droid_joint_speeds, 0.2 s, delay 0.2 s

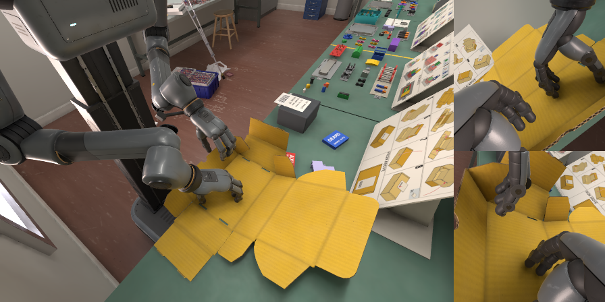R joints -5 17 -35 105 26 -56 -23, 425 -46 818, 0 1 -100, 57 82 1, 72, tips 16 1 123, 28 90 125, 6 90 124, -17 92 121. L joints -33 13 -47 112 -52 -46 57, 342 54 858, 18 -1 -98, -98 1 -18, 49, tips 17 -14 123, 27 -80 125, 6 -80 124, -16 -80 121. Torso joints 787. Base. Camera 664 -266 1347, -45 51 -73, 80 60 -6

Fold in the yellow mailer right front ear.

[0.01, -0.01, -0.01, 0.00, -0.01, -0.01, 0.01, 0.25, 0.000, 0.000, 0.000, 0.000, 0.000, 0.000, 0.000, 0.000, 0.000, 0.000, 0.000, 0.000, 0.67, 0.01, 0.04, -0.04, 1.04, -0.80, -0.40, 0.48, 0.000, 0.000, 0.000, 0.000, 0.000, 0.000, 0.000, 0.000, 0.000, 0.000, 0.000, 0.000, -0.003, 0.000, 0.000, 0.00]
